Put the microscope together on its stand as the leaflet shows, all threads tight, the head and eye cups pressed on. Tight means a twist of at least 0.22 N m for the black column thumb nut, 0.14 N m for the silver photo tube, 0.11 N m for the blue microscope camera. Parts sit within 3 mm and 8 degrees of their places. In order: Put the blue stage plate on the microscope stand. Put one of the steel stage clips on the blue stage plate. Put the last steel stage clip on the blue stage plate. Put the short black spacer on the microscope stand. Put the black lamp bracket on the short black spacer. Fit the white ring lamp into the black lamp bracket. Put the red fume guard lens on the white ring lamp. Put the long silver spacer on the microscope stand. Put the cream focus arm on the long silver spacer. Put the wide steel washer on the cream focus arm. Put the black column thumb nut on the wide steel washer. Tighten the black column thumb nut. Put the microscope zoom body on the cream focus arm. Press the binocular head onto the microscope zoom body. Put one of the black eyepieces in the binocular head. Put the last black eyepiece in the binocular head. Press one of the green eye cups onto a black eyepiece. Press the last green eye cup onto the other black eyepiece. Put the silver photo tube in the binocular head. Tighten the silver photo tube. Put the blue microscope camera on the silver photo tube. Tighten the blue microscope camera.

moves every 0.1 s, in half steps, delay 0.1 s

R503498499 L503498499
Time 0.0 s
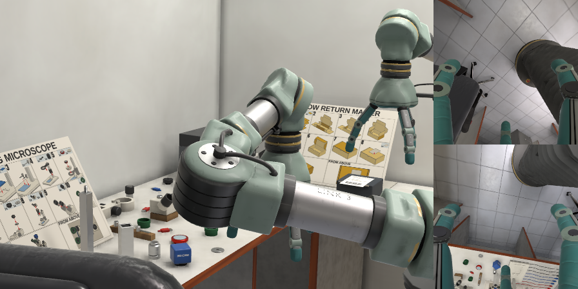C512 R591575598500600500428500431142t500418647i571541647m429541647e652541622 L530598526500600500572500570142t500582647i571459647m429459647e503558465

R503492499 L503492499
R503480499e498484499 L503480499e499484502
R503462499e498466499 L503462499e501466503
R503446499e498450499 L503444499e501450503
R503438499e497444497 L503438499e501444503
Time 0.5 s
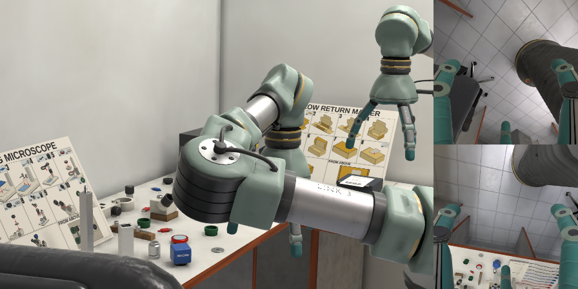C512 R591572598500600500428500431142t500418647i571541647m429541647e652538622 L530595526500600500572500570142t500582647i571459647m429459647e503556465

R503444499e496448499 L503442499e500448504
R503448499e498452499 L503448499e500450504
R503454499e497456501 L503454499e499456504
R503454499e497456501 L503454499e499456502
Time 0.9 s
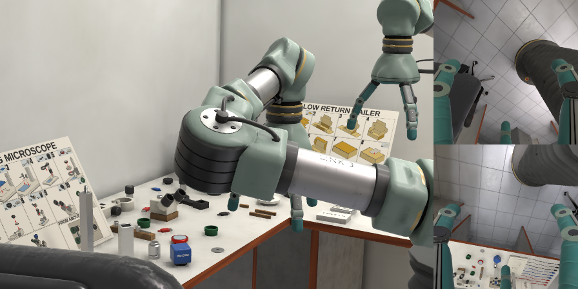C512 R591562598500600500428500431142t500418647i571541647m429541647e652528622 L530585526500600500572500570142t500582647i571459647m429459647e503546465

R503462499e496462505 L503462499e497462503
R503476499 L503476499e497476501
hold
hold
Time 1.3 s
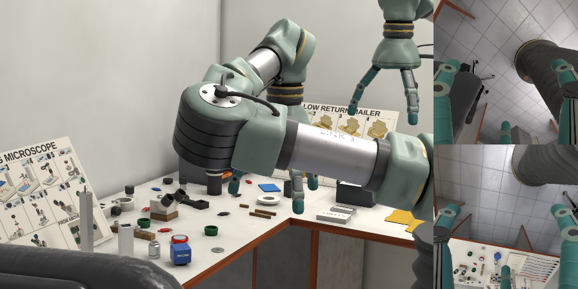C512 R591555598500600500428500431142t500418647i571541647m429541647e652521622 L530578526500600500572500569142t500582647i571459647m429459647e503539465

hold
hold
hold
hold
hold
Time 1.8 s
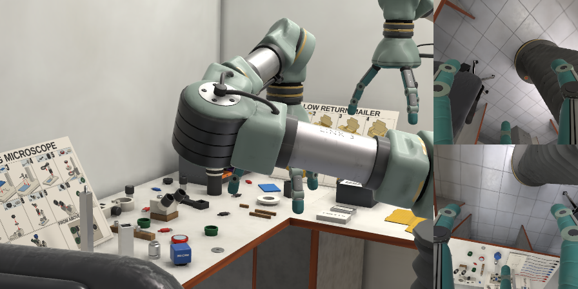C512 R591555598500600500428500431142t500418647i571541647m429541647e652521622 L530578526500600500572500570142t500582647i571459647m429459647e503539465

hold
hold
hold
R503496497
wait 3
R503496499
B502499500
B507496500
B512493500
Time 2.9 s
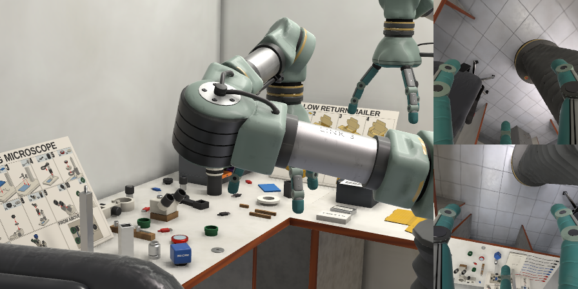C512 R591554598500600500428500431142t500418647i571541647m429541647e652521622 L530578526500600500572500570142t500582647i571459647m429459647e503539465

R502500505 B517490501
B522488501
B527485501
B532483500
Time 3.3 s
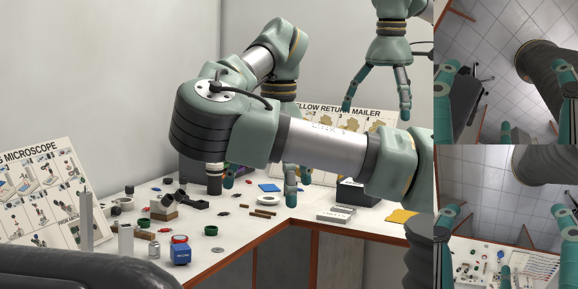C512 R589554607500600500428500431142t500418647i571541647m429541647e650521630 L527578535500600500572500570142t500582647i571459647m429459647e501539472

B536480501
L502496501 B540478501
B543476501
B546474501
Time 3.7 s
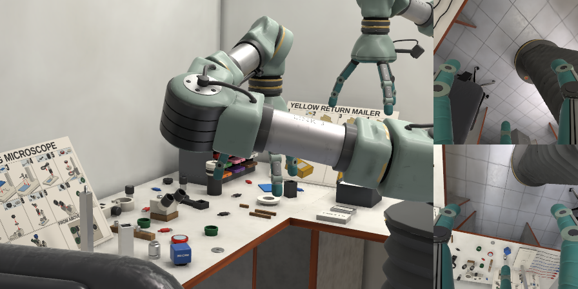C512 R584554623500600500428500430142t500418647i571541647m429541647e645521646 L522578552500600500572500570142t500582647i571459647m429459647e497539488

B550473501
B553471502
B555470501
B556468502
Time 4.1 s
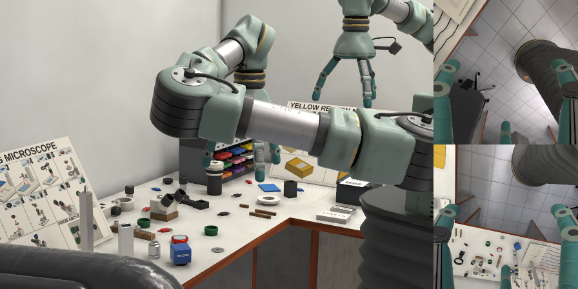C512 R577554646500600500428500430142t500418647i571541647m429541647e639521668 L516578574500600500571500570142t500582647i571459647m429459647e491539510

B558468501
B559467502
B559467501
B559467502
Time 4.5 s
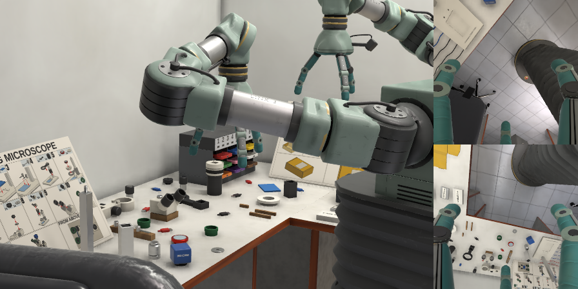C512 R570554673500600500429500430142t500418647i571541647m429541647e631521694 L508578600500600500571500570142t500582647i571459647m429459647e483539535

B559468501
B559468502
B557468501
B556469502
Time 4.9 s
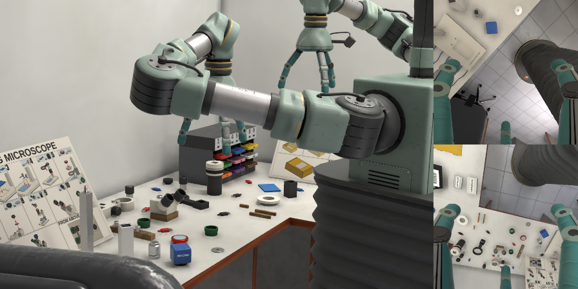C512 R561554699500600500429500429142t500418647i571541647m429541647e623521721 L501578627500600500571500571142t500582647i571459647m429459647e476539561

B553471501
B551472501
B548473501
B545475502
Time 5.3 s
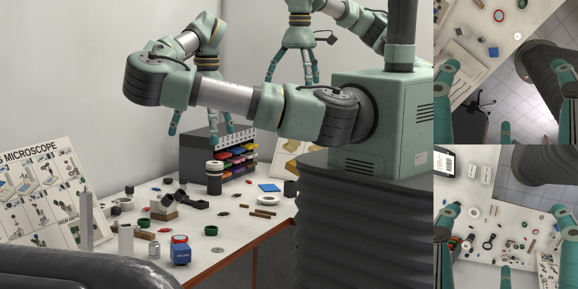C512 R554554724500600500429500429142t500418647i571541647m429541647e616521746 L494578651500600500570500571142t500582647i571459647m429459647e469539586

B540478501
B537480501
B533482501
B528484501
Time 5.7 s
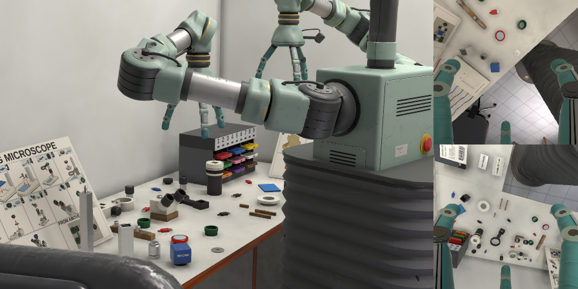C512 R549554742500600500430500429142t500418647i571541647m429541647e610521765 L488578668500600500570500571142t500582647i571459647m429459647e464539604

B523487500
B519490500
B514492500
B508495500
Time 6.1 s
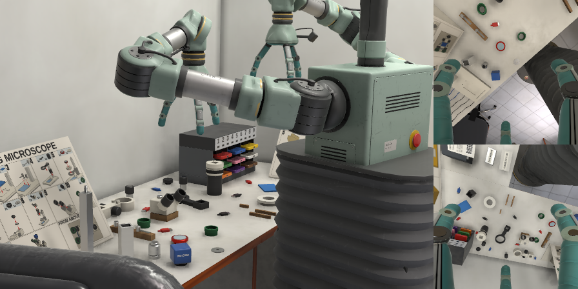C512 R546554752500600499430500429142t500418647i571541647m429541647e606521776 L485578679500600500570500571142t500582647i571459647m429459647e460539615

hold
hold
hold
hold
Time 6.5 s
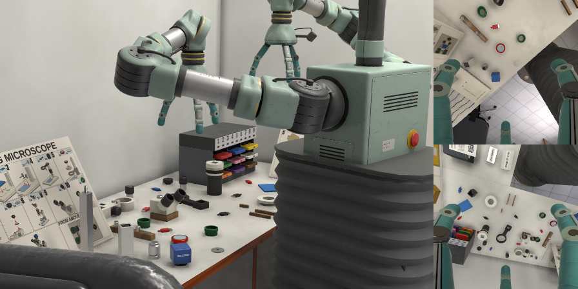C512 R546554753500600500430500429142t500418647i571541647m429541647e606521779 L485578680500600500570500571142t500582647i571459647m429459647e460539617

hold
hold
hold
hold
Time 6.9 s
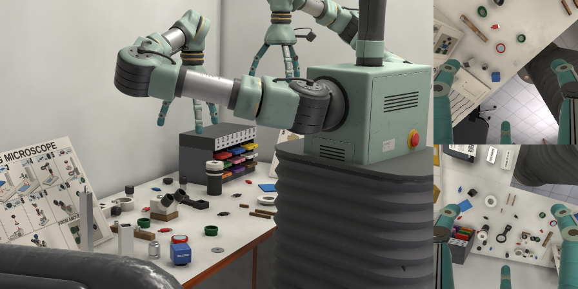C512 R545554753500600500430500429142t500418647i571541647m429541647e605521779 L485578680500600500570500571142t500582647i571459647m429459647e460539617

hold
hold
hold
hold
R503518514t500508500i493496500m507496500 L503474499
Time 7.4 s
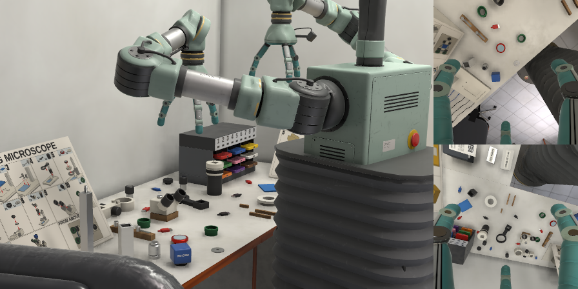C512 R545554753500600500430500429142t500418647i571541647m429541647e605521779 L485578680500600500570500571142t500582647i571459647m429459647e460539617

R505540532t500512500i490494500m510494500 L501450498
R507566554500502500500t500511500i490495500m510495500 L500418496
R508582568t500508499i491495499m509495499 L496402494
R506592578t500506500i491495500m509495500 L490386492
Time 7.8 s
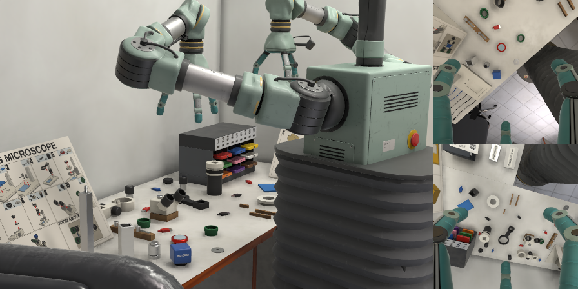C512 R545562759500600500429500429124t500430647i560535647m440535647e607525781 L484569679500600500570500571142t500582647i571459647m429459647e461534617

R505598579500502500500t500505500i491494500m509494500 L484382487
R503600581t500506500i490494500m510494500 L474382479
R503602581502504501500t500507500i490494500m510494500 L463388468
R502600582t500508500i490494500m510494500 L446402457e547420456
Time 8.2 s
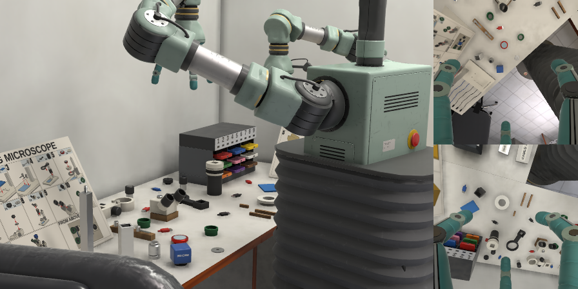C512 R546580774501600499429500430101t500438647i549528647m451528647e612537785 L480548677500600500570500571142t500582647i571459647m429459647e466519615

R502598582t500508500i491495500m509495500 L432418448e550426449
R501596580502502501500t500508500i496498500m504498500 L417444437
R500596577t500508500i496498500m504498500 L409468432
R500598575502504501500t500509500 L403490430
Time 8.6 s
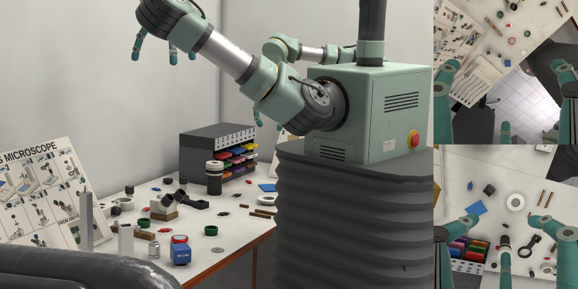C512 R546599789500600500427500431081t500447647i540523647m460523647e615548788 L468535668501600500570499571142t500582647i571459647m429459647e475507605

R502600576t500501500i495497499m505497499 L404502432
R502600576t500511498i483490496m517490496 L416502439
R500600575t500503499i496498499m504498499 L432500450
R501602574t500503500i504502501m496502501 L451492461
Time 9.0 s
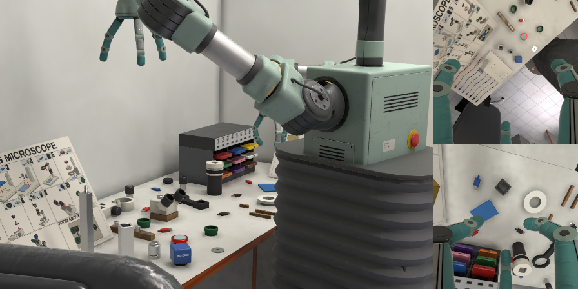C512 R545617803500600500426500432060t500456646i530517645m470517645e615558788 L451535656501600500570499571142t500582647i571459647m429459647e477506598

R502600572t500498501 L464488471497500501500
R502592561 L481488484
R501578548
R501562530i501501500m499501500
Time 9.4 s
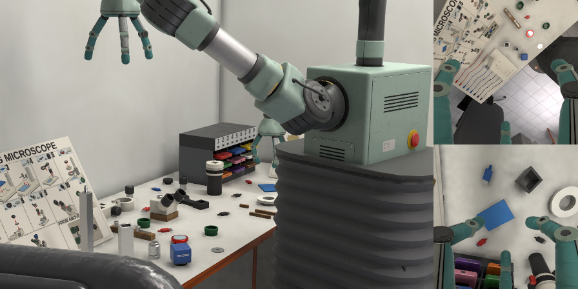C512 R545635815500600500426500432071t500456647i537521647m463521647e610567787 L445534651501600499570500571142t500582647i571459647m429459647e478504597

R502548518
R503528508
hold
hold
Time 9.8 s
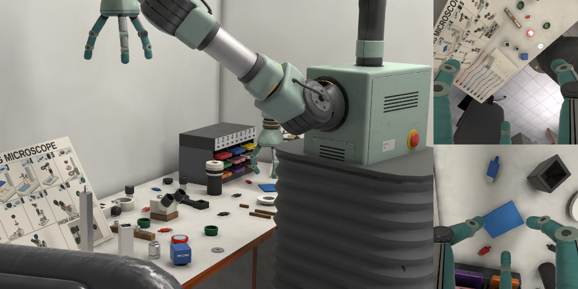C512 R545643819500600500426500432072t500456647i538522647m462522647e607573785 L444534651501600499570500571142t500582647i571459647m429459647e478504597

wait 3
L503496497
L505494498
hold
hold
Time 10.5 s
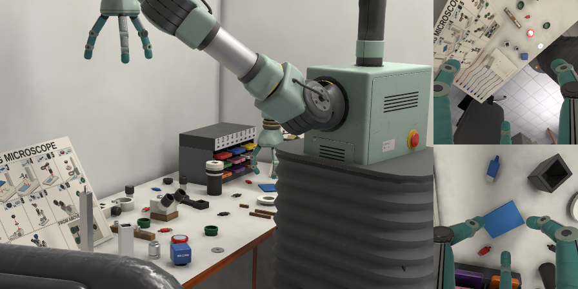C512 R545643819500600500426500432072t500456647i538522647m462522647e607573785 L445533651501600499570500571142t500582647i571459647m429459647e479504597

L503498499
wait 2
R503520497
R504542495500502500500
R507554494
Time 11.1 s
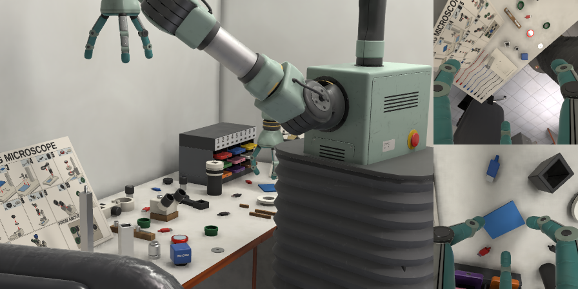C512 R546645819500600500426500432072t500456647i538522647m462522647e607573785 L445533651501600499570500571142t500582647i571459647m429459647e479504597

R506546496
R505536498
R503528499
R503518499
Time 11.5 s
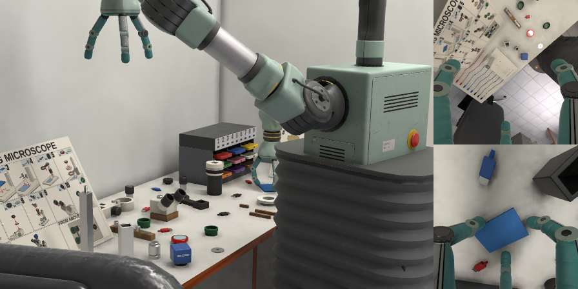C512 R546654818500600500426500433072t500456647i538522647m462522647e606579784 L445533651501600499570500571142t500582647i571459647m429459647e479504597

hold
hold
Rt500504500i496498500m504498500
Rt500512500i490494500m510494500
Rt500512500i490494500m510494500
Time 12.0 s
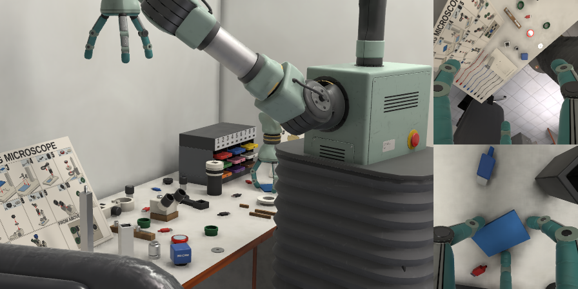C512 R546656818500600500426500433071t500457647i538522647m462522647e606580784 L445533651501600499570500571142t500582647i571459647m429459647e479504597

Rt500501500i499499500m501499500
R501500496t500504498i496498498m507495497
hold
Rt500509498i492496498m510493497
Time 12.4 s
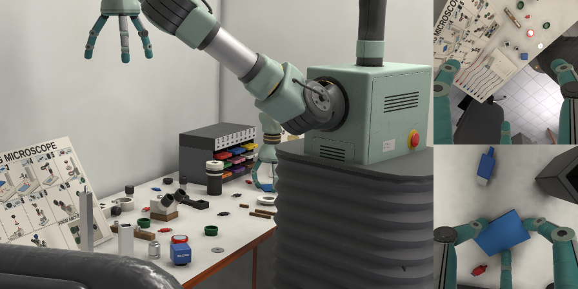C512 R546656818500600500426500433061t500461647i532519646m466520647e606580784 L445533651501600499570500571142t500582647i571459647m429459647e479504597

Ri494496499m508493499
Ri494497499
hold
R503498499
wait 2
R503496497
R503494497i494497499m509495498
R503492497
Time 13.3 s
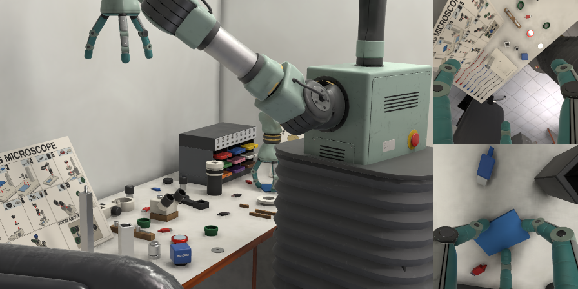C512 R546655818500600500426500433057t500464646i530518646m467519647e606580784 L445533651501600499570500571142t500582647i571459647m429459647e479504597

R504490500t500506499i495497499m509495498
R503480499t500506499i494496498m510494497
R502472501t500507499i493496498m511493497
R501476498t500508498i491495497m511492496
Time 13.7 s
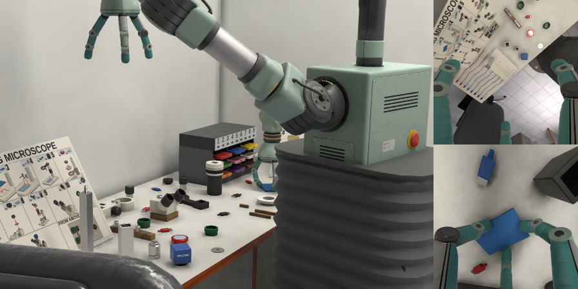C512 R546654818500600500426500433052t500466646i528516646m470519647e607579784 L445533651501600499570500571142t500582647i571459647m429459647e479504597

Rt500509498i490495497m513491496
Rt500510497i489494496m514491495
Rt500511497i488494496m515490495
Rt500512496i487493495m516490494
R503492499t500513496i486492495m517489494
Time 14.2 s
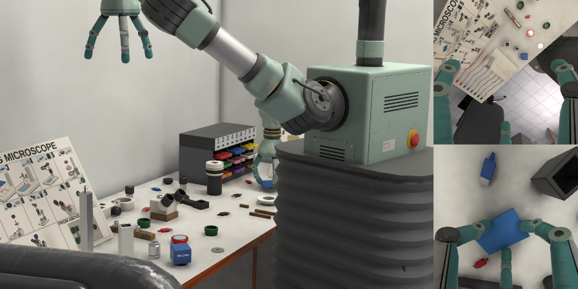C512 R546651818500600500426500433052t500466646i528516646m470519647e607578784 L445533651501600499570500571142t500582647i571459647m429459647e479504597

R501474496t500514495i485492494m518488493
R502452490t500515495i483491493m519488492
R501432470t500516495i482490493m521487492
R501424449t500516494i481490492m522486491
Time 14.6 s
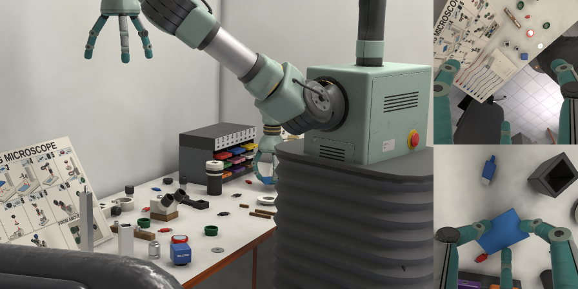C512 R546646817500600500426500433052t500466646i528516646m470519647e608576785 L445533651501600499570500571142t500582647i571459647m429459647e479504597

R498426422497502501500t500517494i480489492m523486490
R497436404497504501500t500518494i479488491m524485490
R496448391495508502500t500519493i479488490m525484489
R493458386495510502500t500520493i478487490m525483488
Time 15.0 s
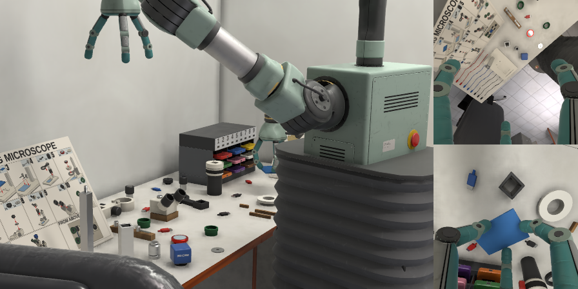C512 R545634804499600500425500434051t500466646i527516646m470519647e614569787 L445533651501600499570500571142t500582647i571459647m429459647e479504597

R493466381493512502500t500521492i477486489m526483487
R496474380493512502500i476486488m527482487
R497478381493514502500t500522491i475485487m528482486
R497480387492512503500t500523491i474485487m529481485
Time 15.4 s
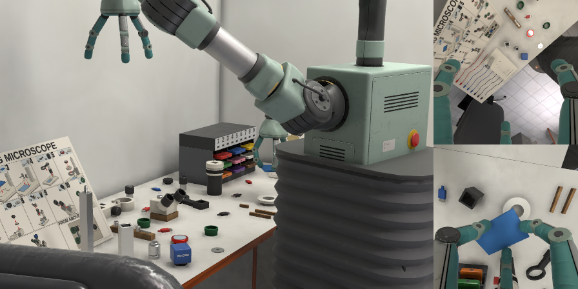C512 R544629782498600497420497440051t500466646i527516646m470519647e616569787 L445533651501600499570500571142t500582647i571459647m429459647e479504597

R496482402494510504500
R497484419495508502500
R499486437496508500500
R499486452
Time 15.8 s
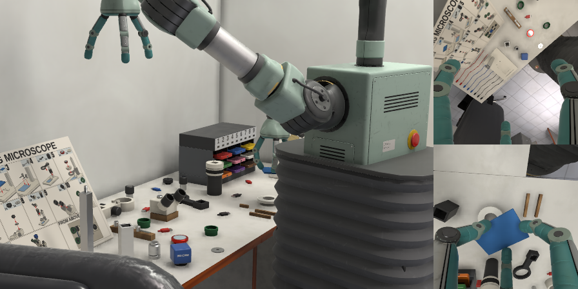C512 R543626765496600494417494445051t500466646i527516646m470519647e614571787 L445533651501600499570500571142t500582647i571459647m429459647e479504597

R501490470
hold
R501496496
hold
